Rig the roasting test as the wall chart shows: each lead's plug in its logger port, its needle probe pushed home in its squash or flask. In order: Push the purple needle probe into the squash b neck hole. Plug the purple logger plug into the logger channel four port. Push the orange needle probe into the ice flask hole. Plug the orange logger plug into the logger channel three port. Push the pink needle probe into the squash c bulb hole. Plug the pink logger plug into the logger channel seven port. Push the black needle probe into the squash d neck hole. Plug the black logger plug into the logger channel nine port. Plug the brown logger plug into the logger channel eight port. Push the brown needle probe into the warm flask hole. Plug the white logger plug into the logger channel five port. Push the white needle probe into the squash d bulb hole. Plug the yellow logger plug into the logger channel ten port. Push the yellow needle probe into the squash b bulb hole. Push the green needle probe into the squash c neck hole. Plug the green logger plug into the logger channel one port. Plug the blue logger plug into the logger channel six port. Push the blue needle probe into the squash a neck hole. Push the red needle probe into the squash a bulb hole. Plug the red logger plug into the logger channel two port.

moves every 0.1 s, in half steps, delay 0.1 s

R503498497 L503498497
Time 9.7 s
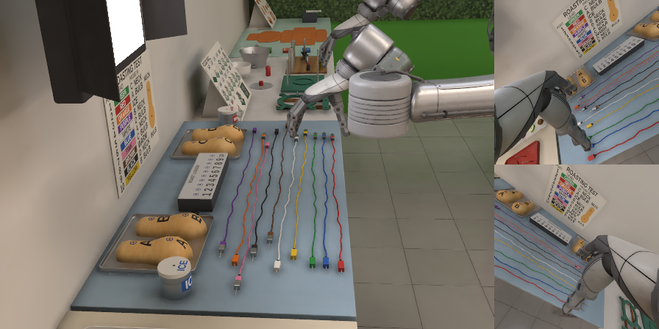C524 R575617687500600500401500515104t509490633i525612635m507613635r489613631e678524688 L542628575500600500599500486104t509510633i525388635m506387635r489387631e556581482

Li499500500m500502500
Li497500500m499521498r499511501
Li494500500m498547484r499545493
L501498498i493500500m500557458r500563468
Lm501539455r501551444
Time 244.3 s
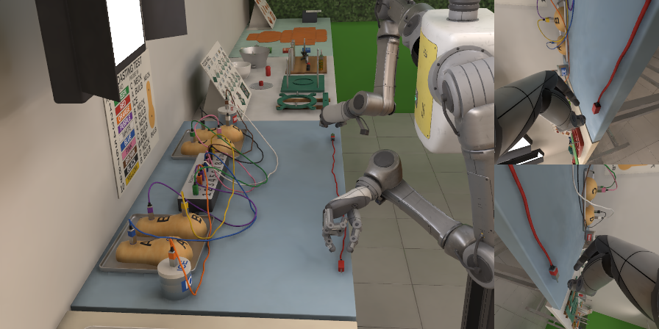C524 R574689743510559580401500512012t515531634i516571636m507547580r489544571e622582733 L551689543488558420599500486012t515469634i516429635m507453580r489456571e629683514

hold
hold
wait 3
R500498494 L501500496
R498498493
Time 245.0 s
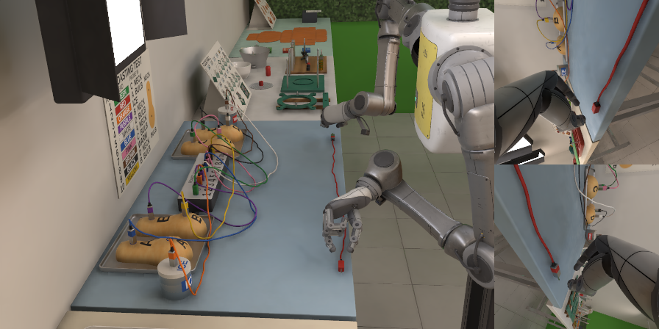C524 R574689743510559580401500512012t515531634i516571636m507547580r489544571e622582733 L551689543489558419599500486012t515469634i516429635m507453580r489456571e629683514

hold
hold
hold
R503508499e487508500 L501510498
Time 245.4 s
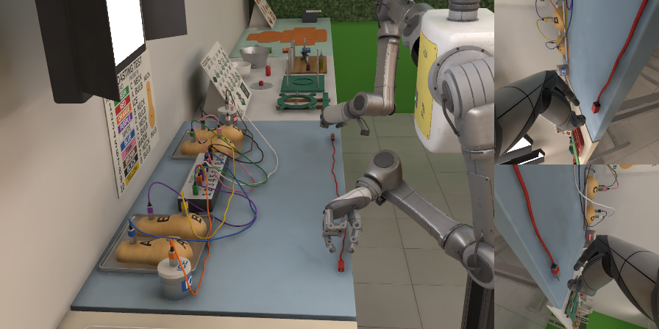C524 R574689743510559580401500512012t515531634i516571636m507547580r489544571e622583734 L551689543489558419599500486012t515469634i516429635m507453580r489456571e629683514

R503522499503500499500 L501522496
R501532498 L501534496
R503538497503502499500 L501538498
R503534497 L501534498502502501500
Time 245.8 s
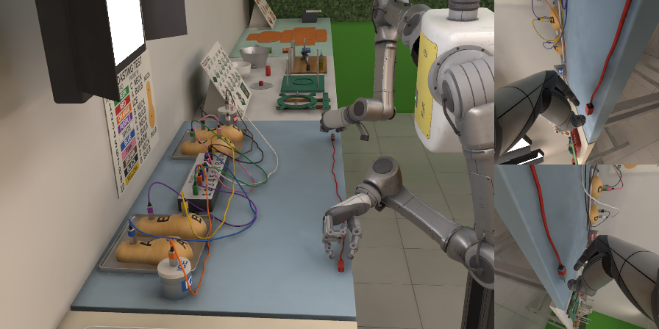C524 R574694743510558581401500512012t515531634i516571636m507547580r489544571e619586734 L551695543489557419599500486012t515469634i516429635m507453580r489456571e630683512

R503528499502500501500 L501528496
R503514499502500501500 L501516496
L501504498500500500500
L501500498
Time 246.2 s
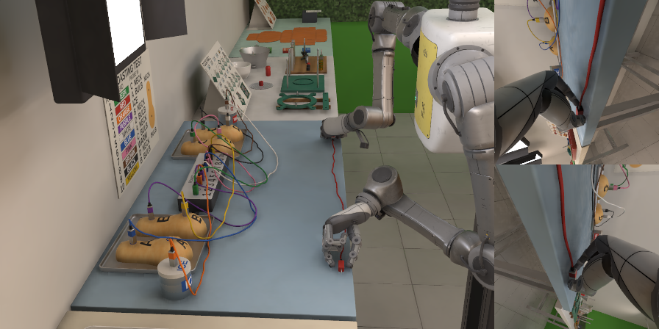C524 R574700743511557581401500513012t515531634i516571636m507547580r489544571e616593733 L551700543488558419599500485012t515469634i516429635m507453580r489456571e631682511

hold
Rt500502500i500498500 Lt500498500i500502500
Rt501505500i501495500 Lt501495500i501505500
Rt501505500i501495500 Lt501495500
Rt501505500i501494500 Lt501494500i501506500
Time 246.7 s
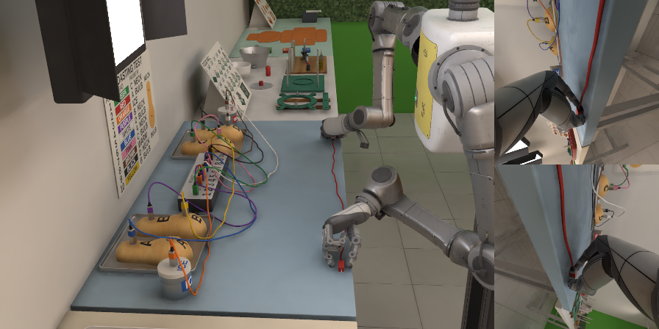C524 R574699743511557581401500513007t516534634i517568636m507547580r489544571e616592733 L551700543488558419599500485009t516467635i516431636m507453580r489456571e631682511

Rt501505500i500495500 Lt501495500i501506500
Rt501505500i500494500 Lt501494500i501506500
Rt500505498i500494498 Lt501494500i501507500
R501498498t501513495i502486494m500500497r500500498 Lt501494498i501507498
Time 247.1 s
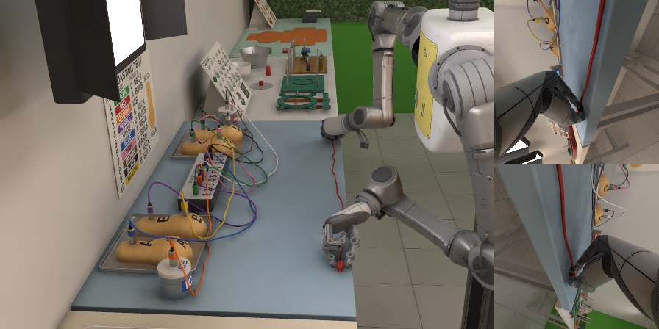C524 R574699743511557581401500513002t516537635i517564636m507547580r489544571e616592733 L551699543488558419599500485003t516463635i517435636m507453580r489456571e631682511

Rt502521491i504479490r500500497 Lt501486495i502515494m500500497r500500497
Rt502523491i504479491m500500496r500500497 Lt502478491i504523490
R501496496t502522492m500500497r500500497 L503498499t502475490i504523490m500500496r500500497
R501486492t502522492m500500497r500500497 L502484505t503474490m500500497r500500497
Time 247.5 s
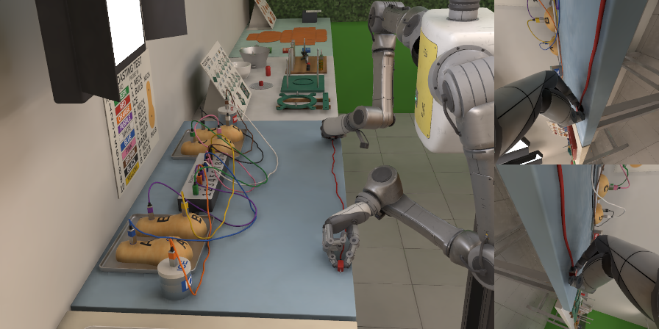C524 R574700743511557581401500513000t517538634i517562635m507547577r489544568e616593733 L551699543488558419599500485001t516462635i517438636m507452578r489456569e631682511

R500474487t502522492m500500497r500500497 L503468514t502479492i504520492m500500497r500500497
R497458480t502522491m500500497r500501497 L499450525503500499500t501486495i502513495m500500497r500500497e483506534
R494446470496500500500t502522492m500500497r500501497 L488438532507502498500t501488496i501511496m500500497r500499497e472508545
R485446467488502504500t502522492m500500497r500501497 L462444533519504494500t501488496m500500497r500499497e461508554
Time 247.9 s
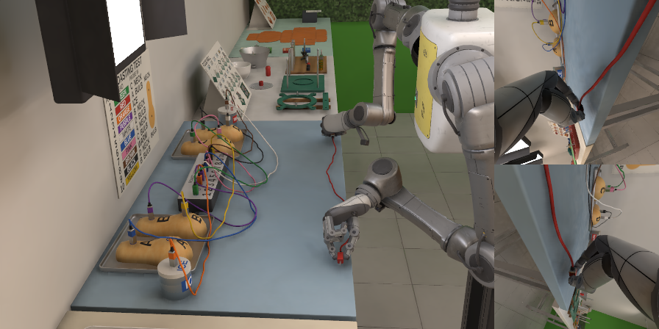C524 R574695741511557581401500513000t517538634i518562635m507547573r489544564e618589734 L551694546488558420599500485001t517462634i518437636m507452574r489456565e630683515

R474456467478504507500t502521492m500500497 L439458531529504490500t501487496i502513496m500500497r500499497e452506559
R467466468472504507500t502522492m500501497r500501498 L427466530536506490500t501488496i502512496m500500497e427508547
R464472470469504508500t502522492 L422468531538508491500t501486495i502514495m500500497r500499498e408506530
R464476470469504510500t502522492m500501499r499501499 L423470529536508490500t502483495i503517494m500499498e394502516
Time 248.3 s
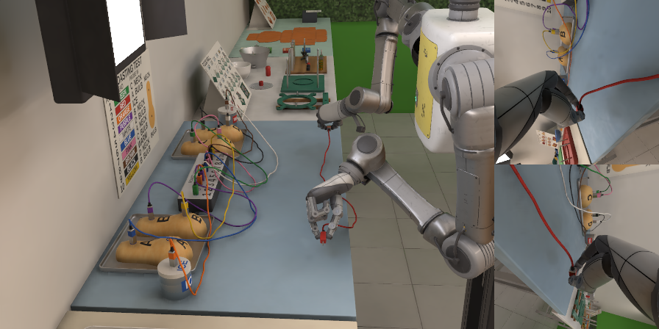C524 R569686734510568572401499515000t517538634i518562635m507547569r489545561e621580733 L540685554490573432598497482001t516462634i517437636m507452570r489455562e619684526

R466476472469504510500t502522492 L423468529536508488500t502481494i503519493r500499499e391496511
R466476472469504510500t502522492r500501500 L424468531538506489500t502479493i503521492e395490512
R467478473469504510500t502522492 L425466536538506491500t503477491i504523490e398486509
R467478473467504509500t502522492 L427464541538506491500t503476491i505524490e401480508
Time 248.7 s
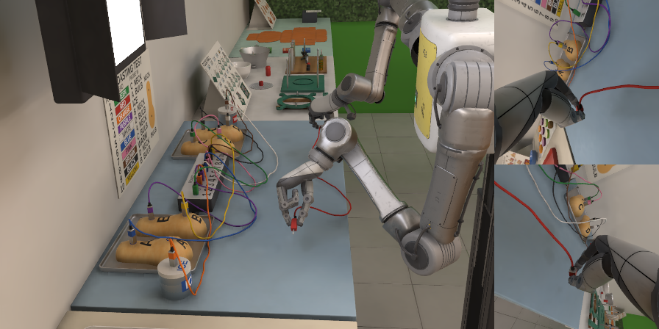C524 R561682727507583555402496519001t517538634i518562635m507548568r489546560e624573732 L523679562495589454597493475001t517461635i517437636m507451568r489454560e597684529

R466478470467504509500t503522492 L427460547538508491500t503476491e405476514
R466476472469504510500t503522492 L430454555538508489500t503476490e403470513
R466478472469504510500t503521492 L433452565538506491500t503476491e401464503
R466478472469504508500t503521492 L437448571536506490500t503476491e399458496
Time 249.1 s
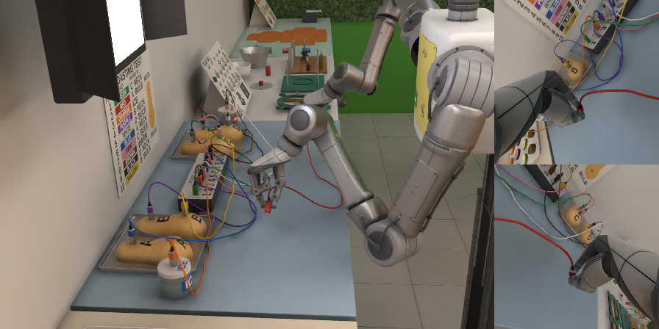C524 R553679721503594534403495523001t517538634i518562635m507548568r489547560e627568731 L508672573501598479595492468001t517461634i517437636m507451568r489454560e576679532

R466478472469504508500t503522492 L440446574535506492500t502476491e404452494
R467480473467504509500t503522492 L442446576535506492500t502476491e410450490
R467480475467504509500t503522492 L441450578535504492500t502476491e414446485
R467480473469504510500t503521492 L437458577536504490500t502476491e420444481
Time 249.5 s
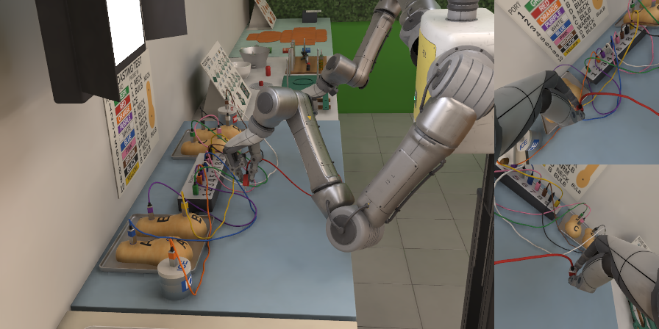C524 R544675714497600508404495528001t517538634i518562635m507548568r489547560e628565731 L494660593510599505592493462001t517461634i517437636m507451568r489454560e550666531

R467480473469504510500t503522492 L432466575536506490500t502476491e426442476
R466480472469504510500t503522492 L425476575535506492500t502476491e431440474
R465480474469504510500t503522492 L420484572535504492500t502476491e434438476
R466482472469504510500t503522492 L415494568535502492500t502476491e439436479
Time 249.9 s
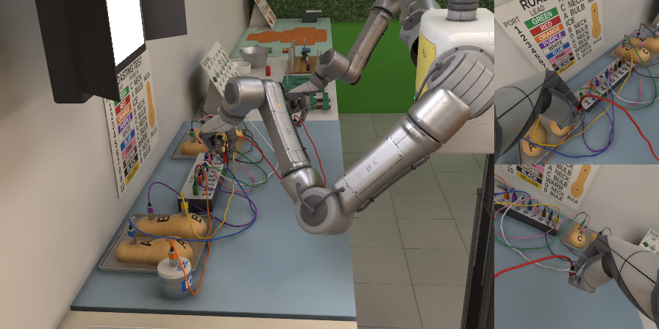C524 R537671709492599488405496532001t517538634i518562635m507548568r489547560e628565731 L481653609518595524590495456001t517461634i517437636m507451568r489454560e538656528

R466482472467504509500t503522491 L413504566535502492500t502476491e448438489
R466482470467504509500t503522491 L421518558531502492500t502476491e461448502
R468484471469504508500t503522492 L431534549526502495500t502476491e475462516
R473486475474504507500 L455550530518500498500t502476491e491486518
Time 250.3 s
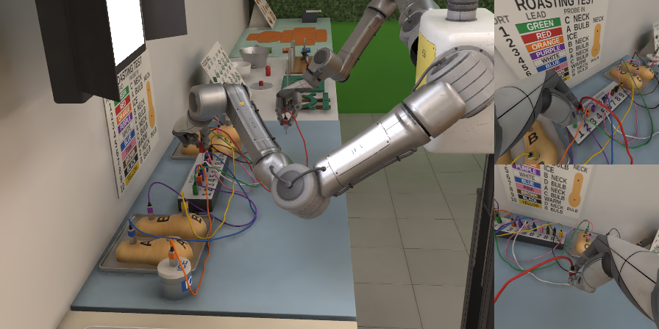C524 R529668702484593466406497535001t517539634i518563635m507548568r489547560e626567731 L464654625526586543588497452001t517461634i517437636m507451568r489454560e526642526

R478488479476502506500 L479560511510498502500t502476491e502502505
R483488483479502505500 L494564500t502476491e504508495
R484488486483504504500 L497556497t502476491e504508500
R488490487490502505500 L497544497502498501500t502476491
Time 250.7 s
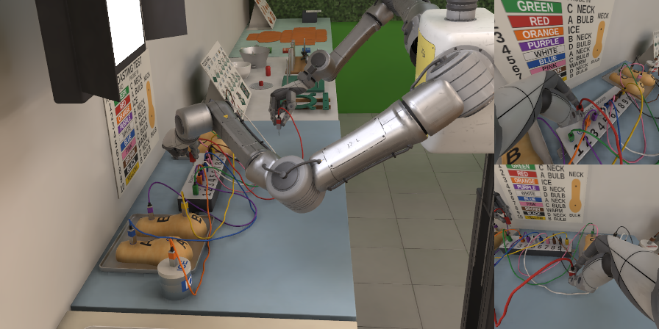C524 R523665697480584450407500538001t517538634i518563635m507548568r489547560e628578733 L458666630528582550587500451001t517461634i517437636m507451568r489454560e525640527

L499524497t502480493i504520492m500500499
R499498497497500501500 L501508496t501487496i502513496r500499500
Lt501489496i501512496
Lt501488497
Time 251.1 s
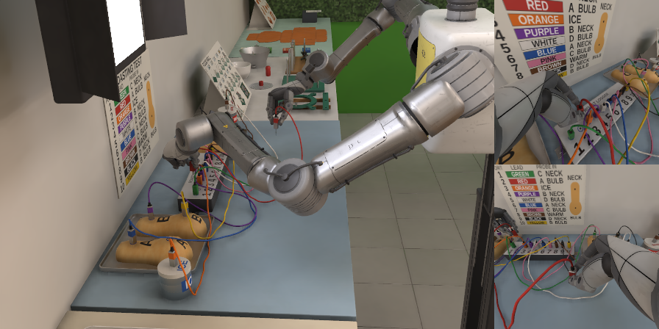C524 R522665696478582447408500538001t517538634i518563635m507548568r489547560e629581733 L457671630528582551588500452002t517461635i518437636m507451567r489453560e526642527

Lt501488497
Lt501488497
hold
hold
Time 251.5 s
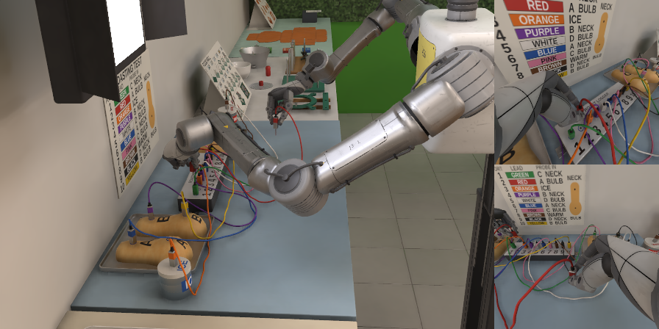C524 R522665696478582447408500538001t517538634i518563635m507548568r489547560e629581733 L457671630527582551588500452002t516462635i518437636m507451567r489453560e526642527

L503510497
L504522495503500499500
L506536496
L508540496503500499500t501487496i501513496
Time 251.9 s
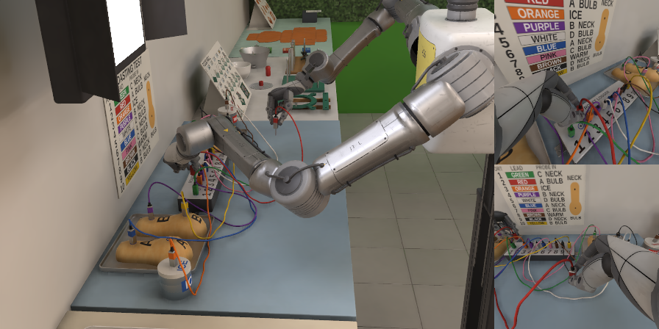C524 R522665696478582447408500538001t517538634i518563635m507548568r489547560e629581733 L458675630528581551588500452002t516462635i518437636m507451567r489453560e527643527

L513532494503500499500
L515518495
L510508495t502485495i503516495
Lt502482494i503518493
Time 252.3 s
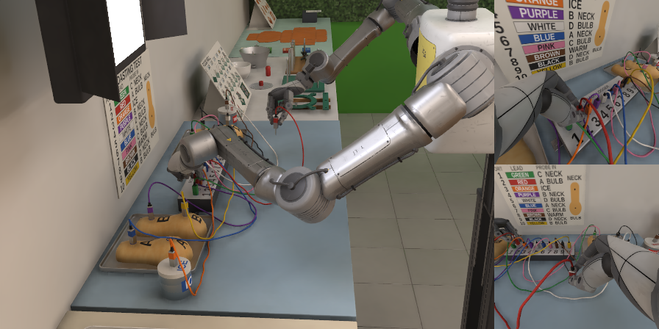C524 R522665696478582447408500538001t517538634i518563635m507548568r489547560e629581733 L460680630528580552588500452002t516462635i517437636m507451567r489453560e529646527

Lt502480493i503520492
Lt503478492i504523491
Lt503472489i505527488m500500501
L503502499499500502500t504468486i506532485
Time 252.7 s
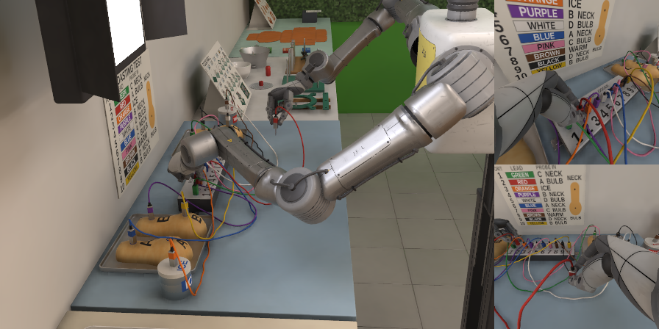C524 R522665696478582447408500538001t517538634i518563635m507548568r489547560e629581733 L460680630529580552588500452001t517461635i519437636m507451567r489453560e530646527

L503506499t504467485i504533484
L501512498499500502500t504467485
L501516498t504467485
L501520498t504467485
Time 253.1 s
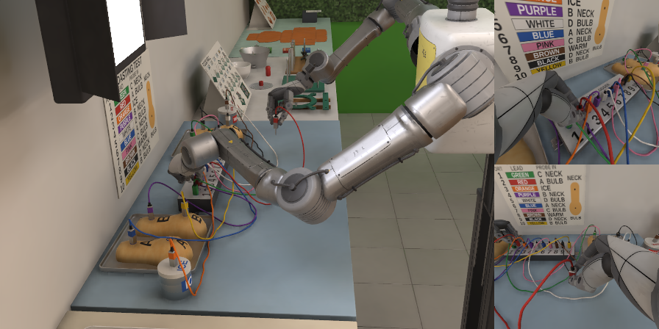C524 R522665696478582447408500538001t517538634i518563635m507548568r489547560e629581733 L460682630528581551588501452000t517461635i517438636m507451568r489453560e530647527

L501522498500500500500t504467485
L501524496t504467485
L501524496t504467485
R501498498 L503522497t504467485
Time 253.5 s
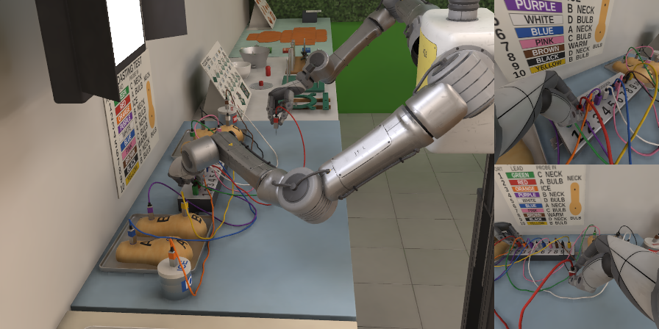C524 R522664696478582447408500538001t517538634i518563635m507548568r489547560e629581733 L460684630527581552588501452000t517461635i517437636m507451568r489453560e531647528

Lt504468485
L501510498t504468485
L501504496t504467485
L501502496t504467485
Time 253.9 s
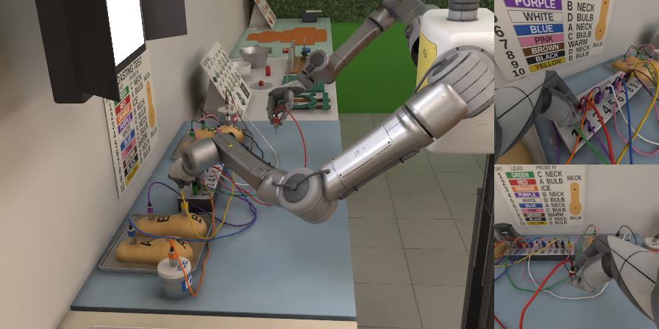C524 R522665696478582447408500538001t517538634i518563635m507548568r489547560e629581733 L460685630527581551588501452000t517461635i517437636m507451568r489453560e531648528

Lt504467485
Lt504467485
Lt504467485
Lt504468486
Lt502477490i504524489m500500502r500502502
Rt505522491 L501500496t500494497i501506496m500501504r500501505
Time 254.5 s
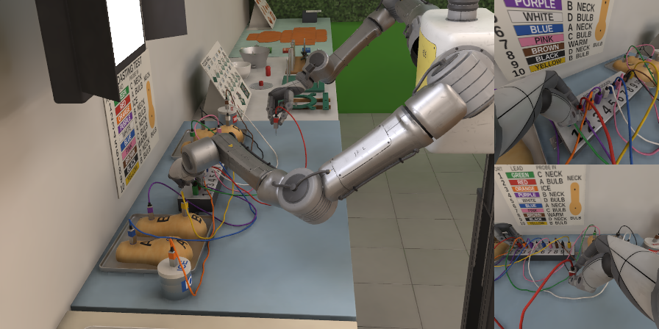C524 R522664696478582447408500538001t517538634i518563635m507548568r489547560e629581733 L460685630527581551588501452000t517461635i517437636m507451568r489453560e531648528

Lt499507500i499494499m500503509r500503509
L503496499t498509500i496492499m499502508r500502508
Lt498509500i497492500
R502496494 L501494496t499507500i498496500m500500502r500500503
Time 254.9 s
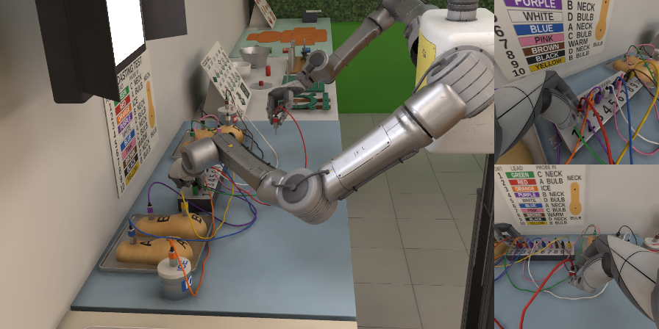C524 R522665696478582447408500538001t517539634i518563635m507548568r489547560e629581733 L460685630528581551588500452006t516465634i518432635m507454577r489456569e531648528

R496494482t505521491 L499480491t499505500i499500500m500499502
R489490466500502500500t506521492 L495466485i500501500
R484488451502504501500t506522492e456476498 L492456480
R480486444502504501500t506522492 L493452478t500500501m500500501
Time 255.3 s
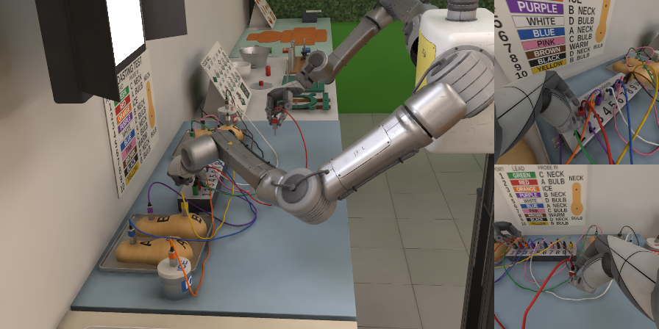C524 R521664693478582447408500539001t517539634i518563635m507548568r489547560e625578733 L459682629527581551588500452016t515473634i516429635m507453579r489456572e530647527

R483490442t506522492 L495450479t500499500
R479486430500504500500t506522491 L506448468496500500500t500498500
R472484410500506500500t506522491 L524448447490498503500t501497500
R466480396502506501500t506522491 L546456428485498505500
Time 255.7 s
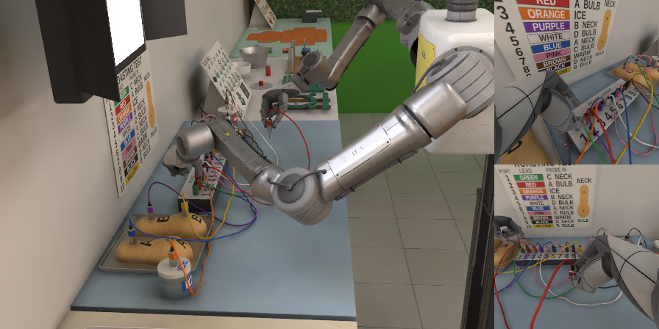C524 R516661680477582447409500541001t517539634i518563635m507548568r489547560e617576733 L458672624527582550588500453015t515472634i516429635m507453580r489456572e528644522

R465478389502506501500t506521492 L564470415481496506500
R463478388t506521492 L571478411479496505500t500499500e520506418
R462478390500506500500t506521492 L575482413479498505500
R461478392500506500500t506521492 L575482413479498505500
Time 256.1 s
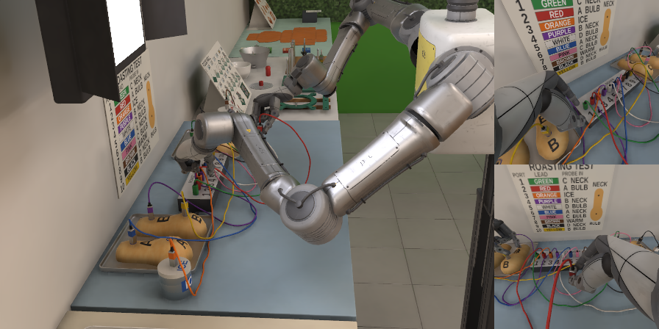C524 R506657656475582449411500545001t517539634i518563635m507548568r489547560e595585730 L471665604520590539590499456013t515470634i516429635m507453580r489456572e532647501

R463480392502506501500t506521492 L575484413477496504500
R462478390501506503500t506521492 L572482410477496504500
R462478390499506502500t506521492e384530438 L567484406477496504500
R462478390500506500500t506521492e385518429 L559486400477496504500
